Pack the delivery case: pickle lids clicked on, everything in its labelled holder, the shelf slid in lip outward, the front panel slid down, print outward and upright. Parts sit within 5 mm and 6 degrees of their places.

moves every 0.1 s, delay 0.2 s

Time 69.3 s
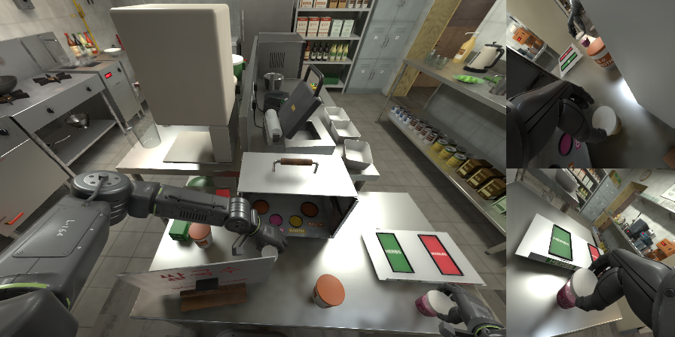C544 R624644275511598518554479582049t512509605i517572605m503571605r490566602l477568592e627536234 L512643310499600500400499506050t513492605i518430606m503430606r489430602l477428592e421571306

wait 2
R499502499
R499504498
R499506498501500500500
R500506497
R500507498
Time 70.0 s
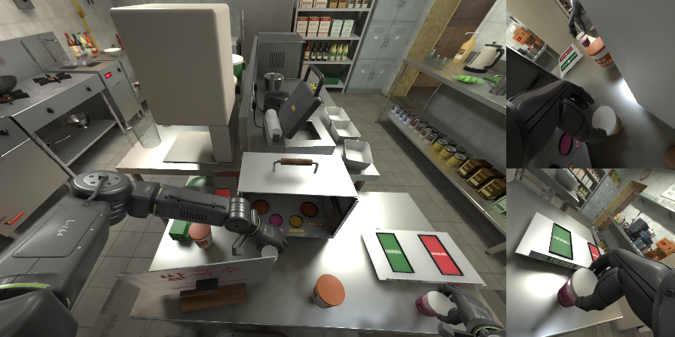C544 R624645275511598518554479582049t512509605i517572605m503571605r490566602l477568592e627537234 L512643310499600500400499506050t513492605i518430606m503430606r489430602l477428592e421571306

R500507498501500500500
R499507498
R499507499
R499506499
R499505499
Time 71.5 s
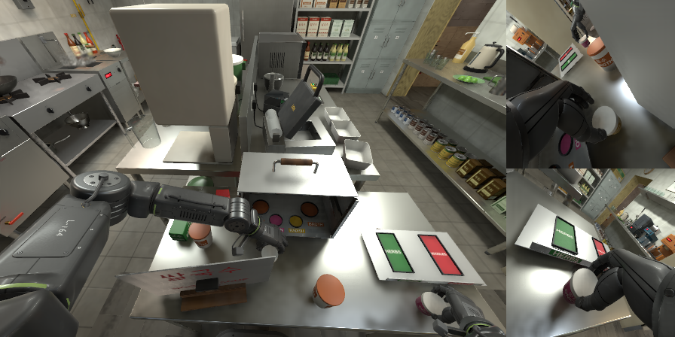C544 R625651276506599512555487583049t512509605i517572605m503571605r490566602l477568592e628541233 L512643310499600500400499506050t513492605i518430606m503430606r489430602l477428592e421571306

R498501499493499505500
hold
hold
hold
hold
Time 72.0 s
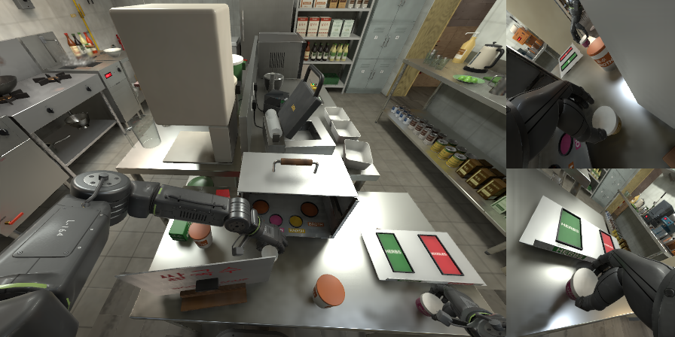C544 R625652276499600502555499584049t512510605i517572605m503571605r490566602l477568592e627538234 L512643310499600500400499506050t513492605i518430606m503430606r489430602l477428592e421571306

Rt501515498i500491499m501495499
Rt501506500i500496500m500498500
Rt500499500i500501500m500501500
Rt500499500i500501500m500501500r500502500l500502500
Rt500498500i500502500m500502500r500503500l500503500
Rt500498500i500502500m500502500r500504500
Rt500494500i500505500m500505500r500506500l500506500
Rm500504500r500509500l500507499
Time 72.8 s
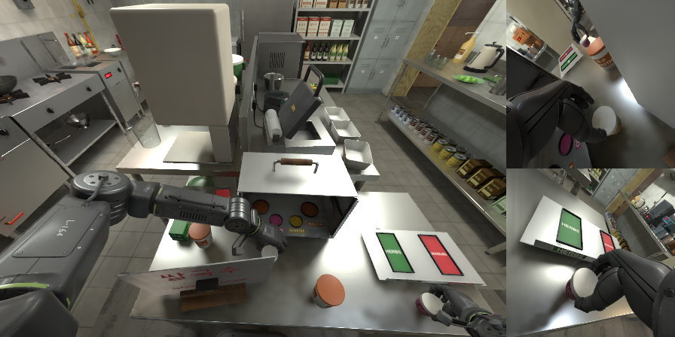C544 R625652275499600502555499584054t512507605i518574605m503573605r490568602l477571592e627538234 L512643310499600500400499506050t513492605i518430606m503430606r489430602l477428592e421571306

Ri500502500
Ri500499500l500503499
hold
R499495499499501499500
R498490500498501499500t501501500i500498500m500498500r500498500l500498501
R498487500t501507500i500492500m500492500r500492500l500492501
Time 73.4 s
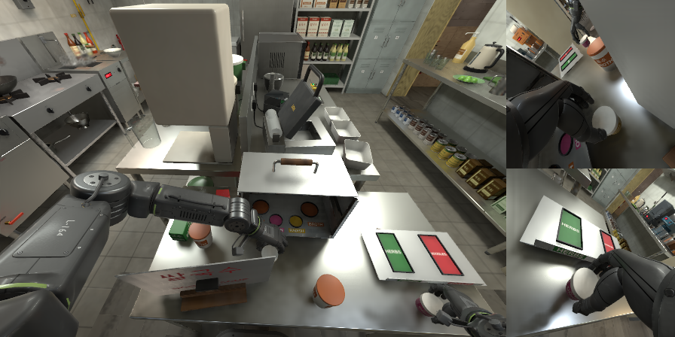C544 R625652275499600502555499584063t512502605i518577605m503577605r490577602l476577591e627538234 L512643310499600500400499506050t513492605i518430606m503430606r489430602l477428592e421571306

R498487499t500511500i500488500m500488500r500488500l500488501
R499491499t500511500i500488500m500488500r500488500
R499496499t500509500i500495500m500495500r500495500l500497499
Rt500503500i500496500m500496500r500497500l500499500
R500500499t500503500
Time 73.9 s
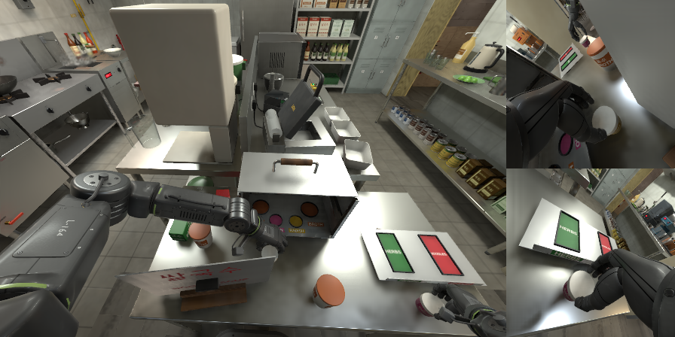C544 R625648276500600500555500583041t513512605i517565605m503565605r490565602l477566592e627534235 L512643310499600500400499506050t513492605i518430606m503430606r489430602l477428592e421571306

Ri500497500l500499500
Rt500501500i500499500r500499500
Rt500501500
Ri500501500
hold
R499501500
R499504500
R499506500
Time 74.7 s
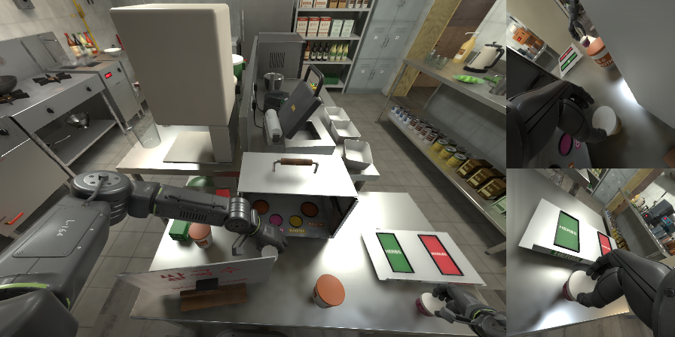C544 R625648276500600500555500583034t513516605i517563605m503563605r490563602l477565592e627534235 L512643310499600500400499506050t513492605i518430606m503430606r489430602l477428592e421571306

R499506499
R499506499
R500509499
R500511499m501500500
R500513499
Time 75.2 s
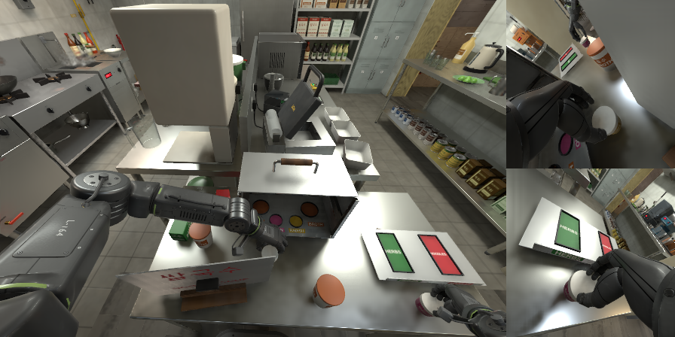C544 R625650276500600500555500583035t512515605i517562605m503562605r490563602l477565592e627537235 L512643310500600500400500506050t513492605i518430606m503430606r489430602l477428592e421571306

R499515498m501501501
Rt501503499
R501501500500500500500m500502501
R502501500t502504499
Ri501501502
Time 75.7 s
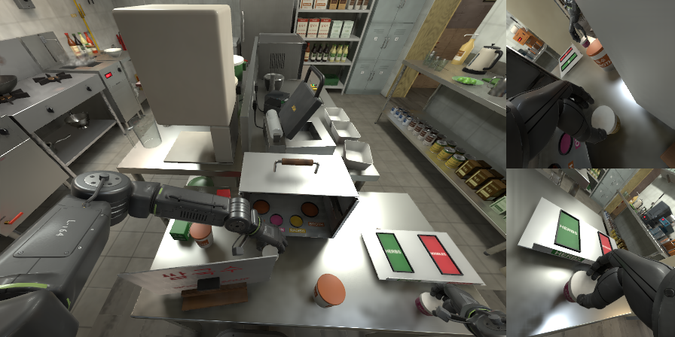C544 R626650277501600502556498583035t512514604i517562604m504562604r490563602l477565592e629538235 L512644310500600500400500506050t513492605i518430606m503430606r489430602l477428592e422571307

Rm500502501
Rt501505500m500502501
Rm500500501
R500501499t501501501i500504500m500502500r500503500l500503500
R499495498499500501500t501495500i500510499m500507499r500507500l501506500
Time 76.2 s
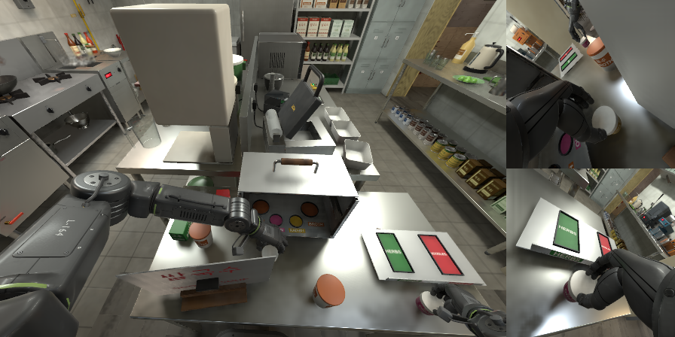C544 R626650277501600502556498583035t513515604i518563606m504564606r490563602l477565592e627537234 L512643310500600500400500506050t513492605i518430606m503430606r489430602l477428592e421571306

R499489498498500501500t501494500i500511499m500509499r500507500
R498483497498500501500t500493500i500508499m500506500l500504500
R497481497t499496500i500501500m500501500l500502500
R497486497i500498500
Ri500497500l500501500
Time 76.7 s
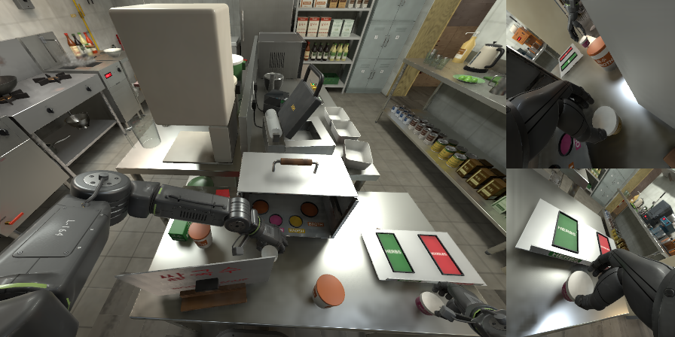C544 R625646276500600500556500583050t514510604i518573605m504572605r490570602l477571592e626532235 L512643310499600500400499506050t513492605i518430606m503430606r489430602l477428592e420571306

hold
hold
hold
hold
R497499499499494495500t500497500i500503500m500502500r500503500l500502500 L489496499502503500500
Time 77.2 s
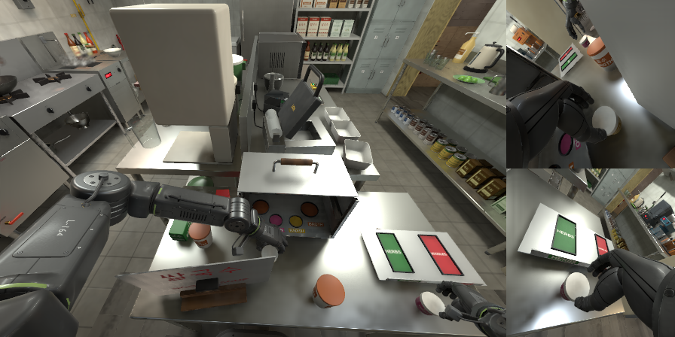C544 R625644276500600500556500583049t513509604i518570605m504570605r490570602l477572592e625530235 L512643310499600500400499506050t513492605i518430606m503430606r489430602l477428592e420571306

R496500499499487490500t500492500i500508500m500508500r500508500l500507498 L477492500504506500500
R494500498499480484500t500490500i500510500m500510500r500510500l500508498 L463488501507510499500
R492501497499475480500 L453485502509513499500
R491501496499472477500 L450484502509514499500
R492501496499471476500m500501500 L452484501509514500500
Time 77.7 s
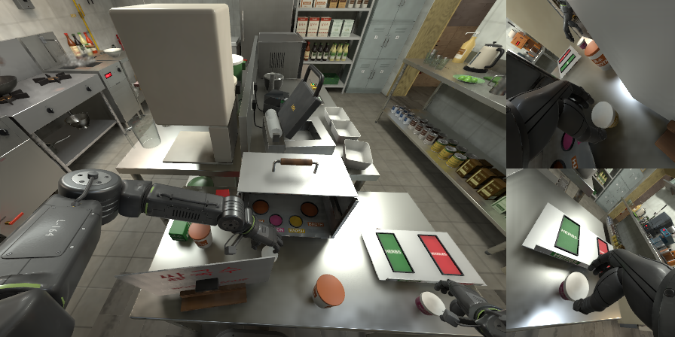C544 R624644275511599499543496590065t513501605i518579605m503578605r489579602l477579590e626531235 L504641310500600505401499513050t513492605i518430606m503430606r489430602l477428592e412567304

R493502496499471476500 L459487500508512500500
R493502496499470476500 L469490500506509500500e475485486
R493503496499470476500 L481494499
R493503495499470476500 L490496499
R493503495499471476500
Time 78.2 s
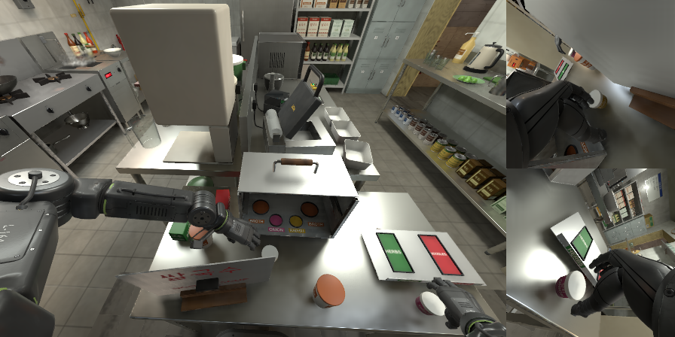C544 R622645275542590509501490599070t513498604i518580605m503580605r489581602l477581589e627537235 L488636312503599516404498529050t512492605i518430606m503430606r489430602l477428592e400560297

R494502495499473477500
R495502496499477481500
R496501497499482485500
R497500498499489491500
hold
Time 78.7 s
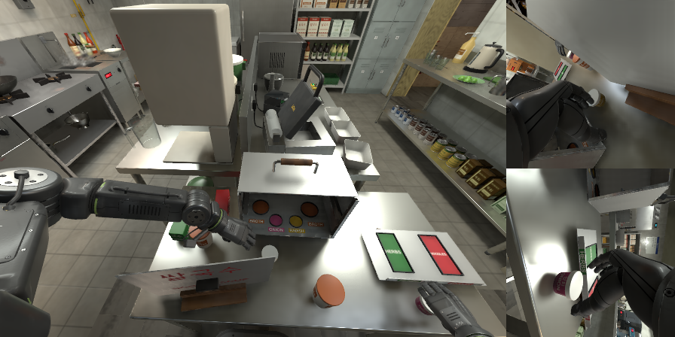C544 R621645274561575527462497592070t513498604i518580605m503580605r489581602l477581589e628542234 L487635311503599516405498530050t512492605i518430606m503430606r489430602l477428592e399560297

R499500499500498498500
hold
hold
hold
R499499499
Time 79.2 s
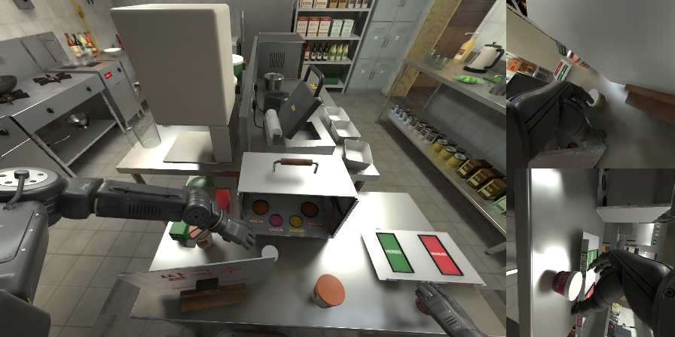C544 R621646274563571531455500589070t513498604i518580605m503580605r489581602l477581589e628542234 L487635311503599516405498530050t512492605i518430606m503430606r489430602l477428592e399560297

R500500499
R502505501
R505511504
R506514505
R506515504
R505515503
R505514502
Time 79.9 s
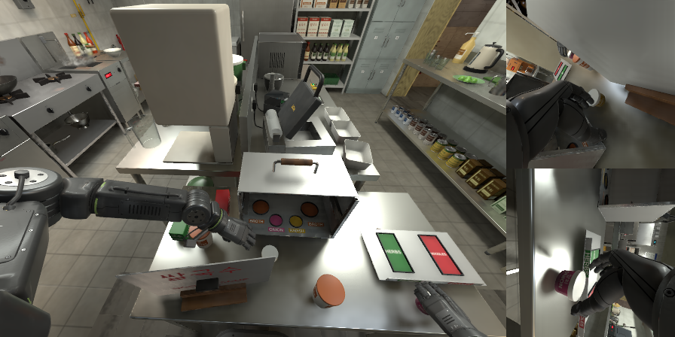C544 R622649275563571531455500589070t513498604i518580605m503580605r489581602l477581589e628546233 L487635311503599516405498530050t512492605i518430606m503430606r489430602l477428592e399560297

R505514502
R504513502
R503509501
hold
hold
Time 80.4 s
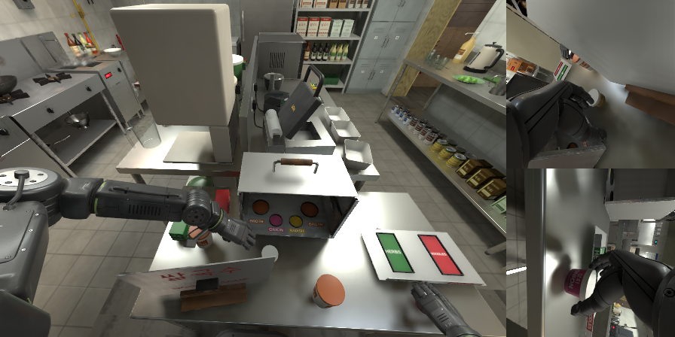C544 R625655276563571531455500589070t513498604i518580605m503580605r489581602l477581589e628552231 L487635311503599516405498530050t512492605i518430606m503430606r489430602l477428592e399560297

R499500499t500503500i500497500m500497500r500498500l500499500
Rt500509500i500492500m500491500r500492500l500494502
Rt500512500i500488500m500488500r500489500l500492502
Rt500512500i500488500m500488500r500489500l500488502
Rt500511500i500488500m500488500r500488500l500487501
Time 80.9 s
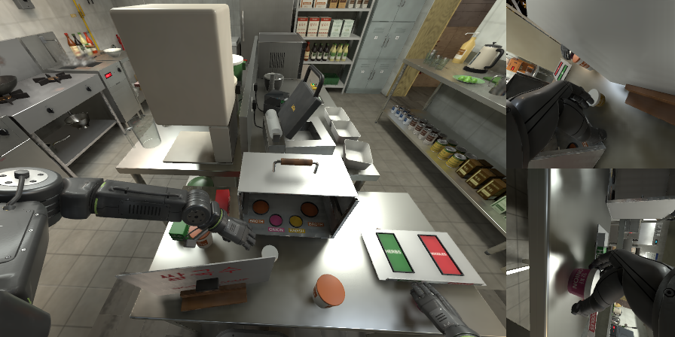C544 R625656276563571531455500589059t513503605i518575605m504575605r489576602l477578590e628552231 L487635311503599516405498530050t512492605i518430606m503430606r489430602l477428592e399560297

Rt500501500i499500500m500501500r500495500l500495500
Rt500506500i499501500m500500499l500499500
Rt500512499i499499500m500499499r500499500
Rt500514498i500496499m500497499
Rt499514498i500493499m500493499l500499500
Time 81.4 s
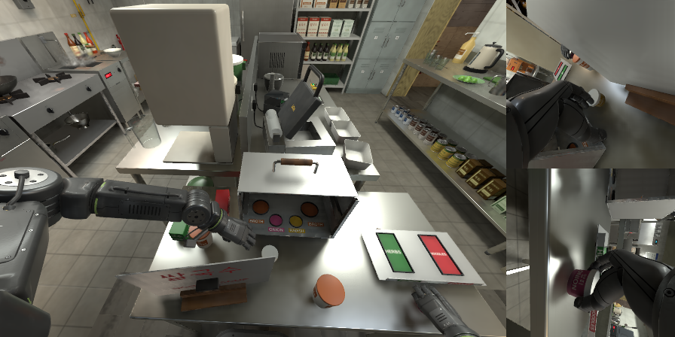C544 R625656276563571531455500589047t514509605i517568605m503570605r489567602l477567592e628552231 L487635311503599516405498530050t512492605i518430606m503430606r489430602l477428592e399560297

Ri500492499m500492499r501497499l500497500
hold
hold
R499486500
R496474502500499500500
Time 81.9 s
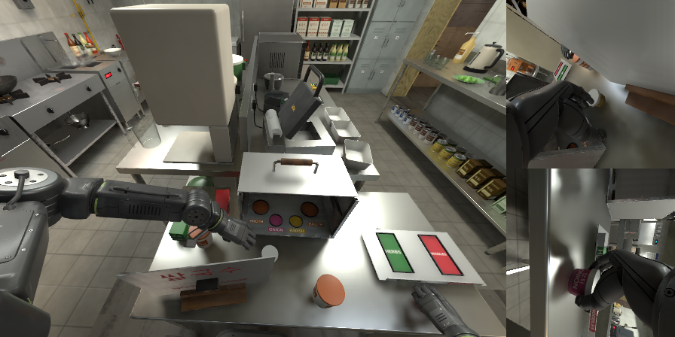C544 R625656276563571531455500589044t514511604i517566605m503569605r490567602l477564592e628552231 L487635311503599516405498530050t512492605i518430606m503430606r489430602l477428592e399560297

R484467509501497500500
R471467519501494500500
R457469528501491500500
R448472534500490500500
R442476538500488500500
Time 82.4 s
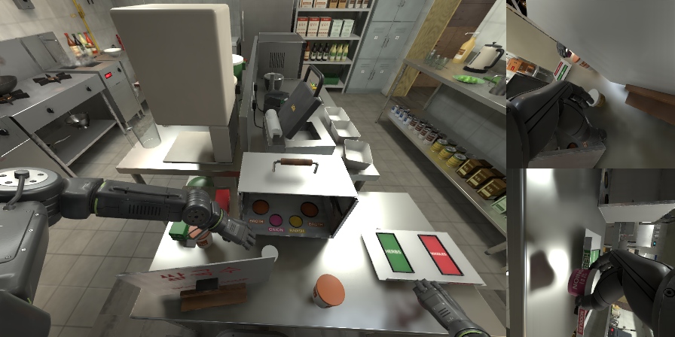C544 R619646280562571534452500588044t513511604i517566605m503569605r490567602l477564592e628543234 L487635311503599516405498530050t512492605i518430606m503430606r489430602l477428592e399560297

R439480539500488500500
R438483540501487501500
R437486539501487501500
R436489539501487501500
R436492539501487500500
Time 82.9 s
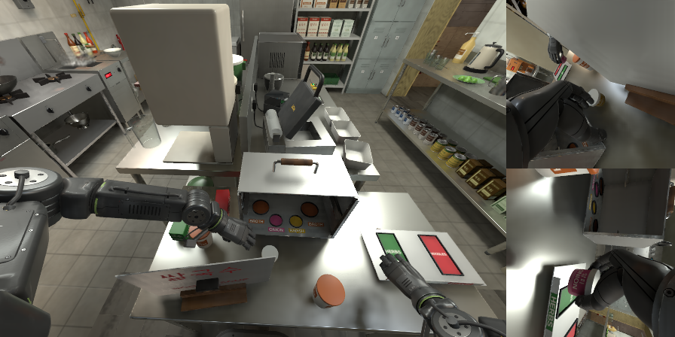C544 R596638296556571543439500579044t513511604i517566605m503569605r490567602l477564592e628550233 L487635311503599516405498530050t512492605i518430606m503430606r489430602l477428592e399560297

R434495539501487500500e484577497
R434497539500487500500e477579506
R433500539500487501500
R432502538500487501500t498513498r500498500
R431505537501486501500
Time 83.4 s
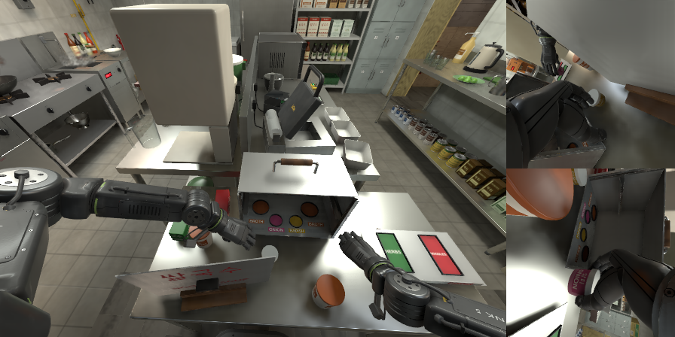C544 R571636311548571552427501568044t513511604i517566605m503569605r490567602l477564592e622579233 L487635311503599517405498530050t512492605i518430606m503430606r489430602l477428592e399560297

R431508536501486501500
R432512535501487501500
R433515535500487500500
R434519534500487500500
R436521533500488500500
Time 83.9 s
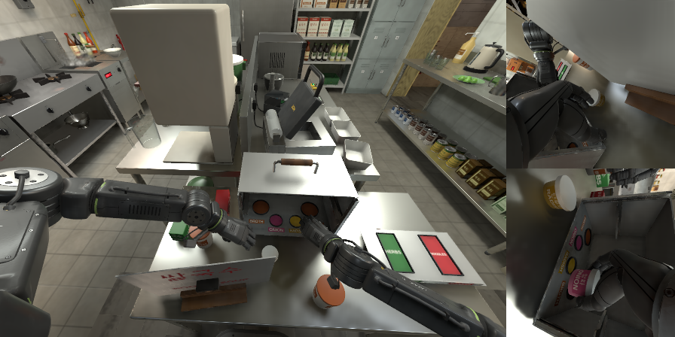C544 R544639326538571560416500554044t512511604i517566605m503569605r489567602l477564592e606601246 L487635311503599516405498530050t512492605i518430606m503430606r489430602l477428592e399560297

R444522530500489501500
R455520527500491501500t501514499
R474516524
R490511522
R499507515
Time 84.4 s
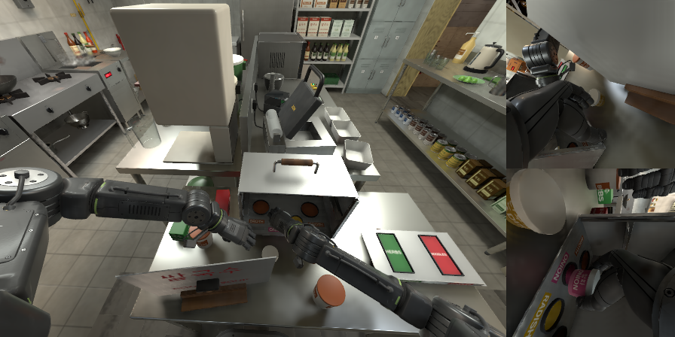C544 R522647339529571565409500541044t512511604i517566605m503569605r489567602l477564592e590609259 L487635311503599516405498530050t512492605i518430606m503430606r489430602l477428592e399560297

R501503508500499500500
hold
hold
hold
hold
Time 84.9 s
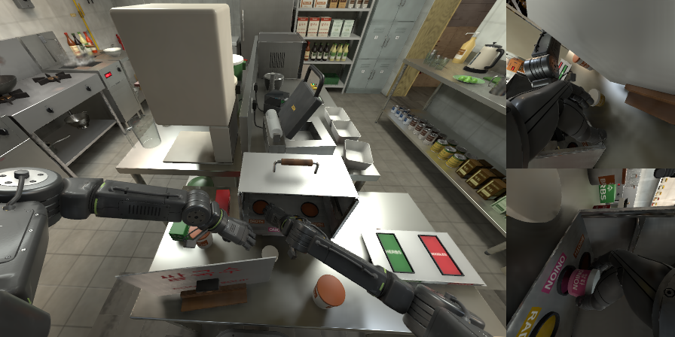C544 R521649344528571565408500539044t513511605i517566605m503569605r489567602l477564592e589609262 L487635311503599516405498530050t512492605i518430606m503430606r489430602l477428592e399560297

hold
R501500499
hold
hold
R501500499
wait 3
R500501499
R499503500
R499505500500500501500
R499506500
R499506500
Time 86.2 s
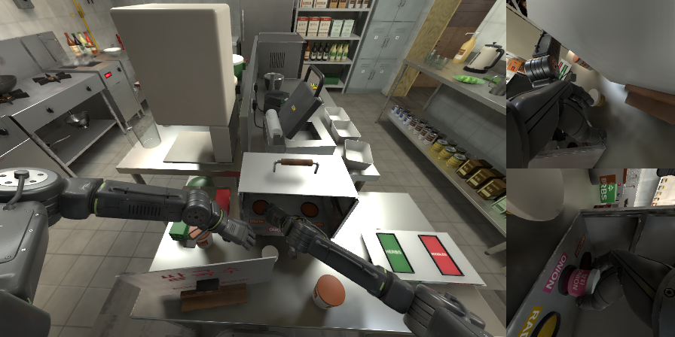C544 R521650344528571565408500539044t513511605i517566605m503569605r489567602l477564592e588609262 L487635311503599516405498530050t512492605i518430606m503430606r489430602l477428592e399560297

R500506500
R500507500
R500507499
hold
hold
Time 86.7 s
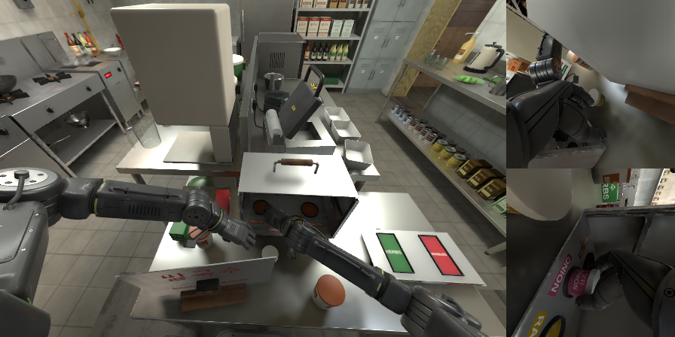C544 R521653345527571565408499539044t513511605i517566605m503569605r489567602l477564592e587610261 L487635311503599516405498530050t512492605i518430606m503430606r489430602l477428592e399560297

hold
Rt501513499i500495500m500494499
Rt500506500i500498500m500497500r500499500
Rt500499500i500501500m500501500r500501500
Rt500499500l500501500
Rt500498500i500502500m500502500r500502500l500502500
Rt500498500i500502500m500502500r500503500l500504500
Rt500496500i500504500m500504500r500504500l500505500
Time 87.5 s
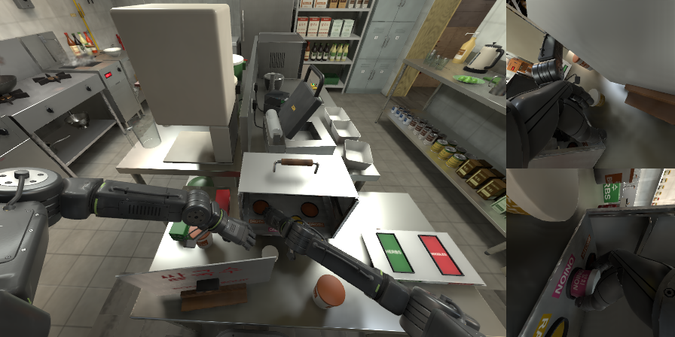C544 R521654345527571565408499539047t512509605i517567605m503570605r489568602l477564592e587610261 L487635311503599516405498530050t512492605i518430606m503430606r489430602l477428592e399560297

Rt500491500i500510500m500509500r500510500l500511499
Ri500510500r500509500l500511498
Rm500505500
hold
R499491496l500501500
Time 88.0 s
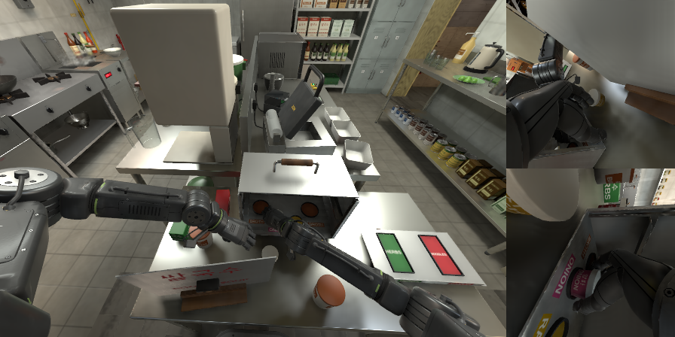C544 R521654345527571565408499539065t512501605i517578605m503579606r489578602l477577591e587610261 L487635311503599516405498530050t512492605i518430606m503430606r489430602l477428592e399560297

R497480492
R496472489e508494503
R495470488l500501500e508493503
R496476490e506495503
R498485494e503497502
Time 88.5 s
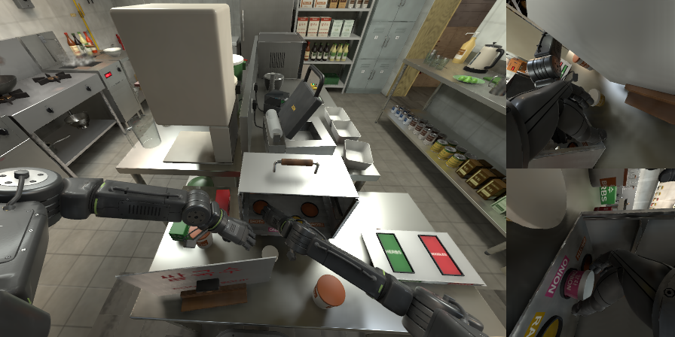C544 R520648342527571565408499539067t512499605i517579605m503579606r489579602l477579590e589609261 L487635311503599516405498530050t512492605i518430606m503430606r489430602l477428592e399560297

Re501499501
hold
hold
hold
R498500486498496501500t500499500i500501500m500501500r500502500l500502499 L491498500504501499500
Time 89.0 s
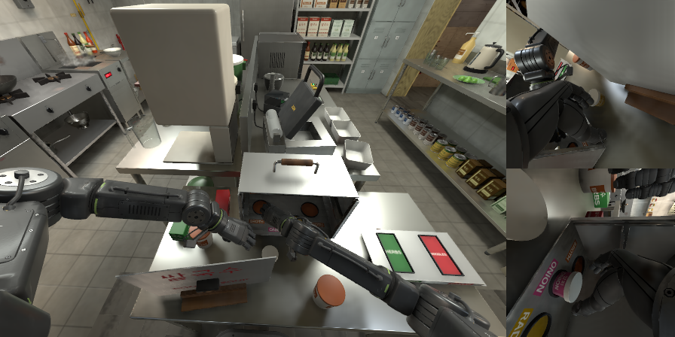C544 R519644341527571565408499539067t512499605i517579605m503579606r489579602l477579590e590608262 L487635311503599516405498530050t512492605i518430606m503430606r489430602l477428592e399560297

R495500471494492501500 L481496502508502498500
R492500453490487502500 L471493504512503497500
R489500440487483503500 L466491505514503497500
R488501435486481503500 L468492505514503497500
R488502435486481503500 L474494504511502498500
R490502445488484503500 L484496502507502499500
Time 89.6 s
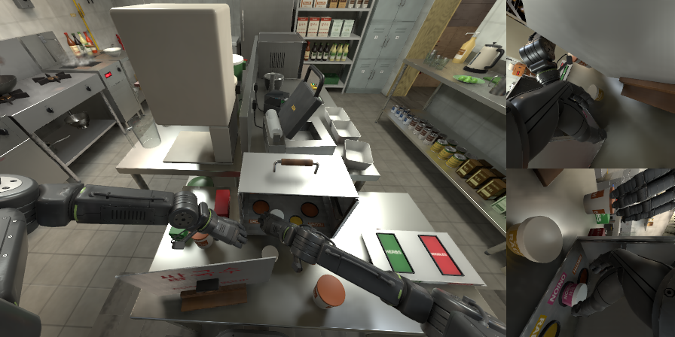C544 R516644326516578560403500526069t512498605i517580605m503580606r489581602l477579590e597605258 L478633313507596529405497532050t512492605i518430606m503430606r489430602l477428592e390558288

R493501457490487502500 L492498501504501500500
R496501473
R498500486
R499500494498498500500
hold
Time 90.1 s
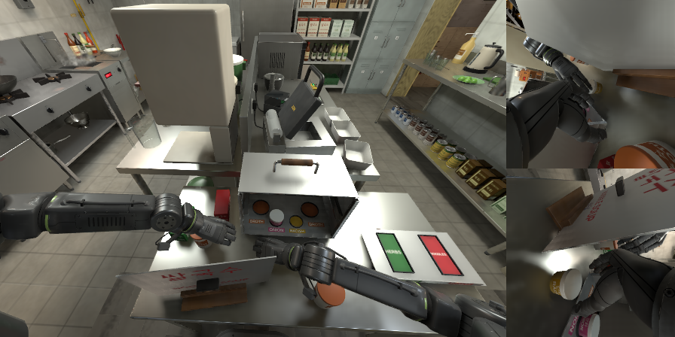C544 R512645308504586551400500507069t512498605i517580605m503580606r489581602l477579590e602601256 L473632315509593537406495534050t512492605i518430606m503430606r489430602l477428592e386557284

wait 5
L501499499
hold
hold
L501500499
hold
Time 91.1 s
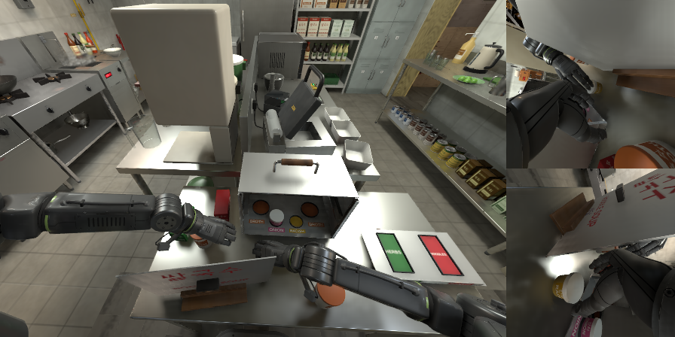C544 R512645307503587550400500506069t512498605i517580605m503580606r489581602l477579590e602601257 L473632315508593537406495534050t512492605i518430606m503430606r489430602l477428592e386557284

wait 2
R501508501
R502516503
R502520504
R501521505
R501520505
R501519504
